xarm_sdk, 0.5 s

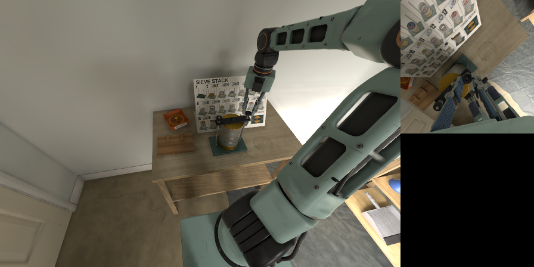R 464 -182 241, 0 0 -100, -51 -86 0, 25. Base. Head -10 50. Camera -4 122 692, 63 -11 -77, -17 -98 0
arm.set_servo_cartesian([464.3, -182.3, 241.4, -179.9, 0.1, -30.6])
arm.set_gripper_position(154)
base.move(0.0, 0.0, 0.0)
head.move(-10.0, 50.0)

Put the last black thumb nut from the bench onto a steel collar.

arm.set_servo_cartesian([464.0, -182.8, 237.2, -180.1, -0.1, -84.0])
arm.set_gripper_position(100)
base.move(-0.1, 0.0, 0.0)
